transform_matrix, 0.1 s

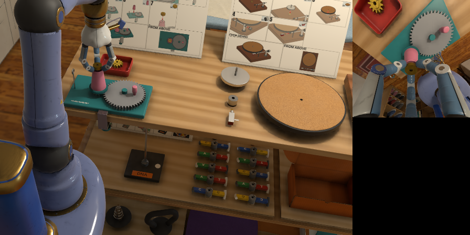R 418 -14 128, -1 0 -100, -95 -32 1, 26, tips 0 -21 147, 18 10 146, -19 10 147. Base. Camera -631 -345 966, 72 5 -69, 14 -99 8
matrix: 0.325 -0.946 -0.008 0.418 -0.946 -0.325 0.003 -0.014 -0.006 0.006 -1.000 0.128; gripper: 0.026; thumb: 0.000 -0.021 0.147; index: 0.018 0.010 0.146; middle: -0.019 0.010 0.147
base: 0.000 0.000 0.000

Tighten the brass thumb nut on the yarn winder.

matrix: 0.594 -0.804 -0.010 0.418 -0.804 -0.594 0.009 -0.013 -0.013 0.002 -1.000 0.127; gripper: 0.031; thumb: 0.000 -0.024 0.147; index: 0.021 0.012 0.146; middle: -0.022 0.012 0.147
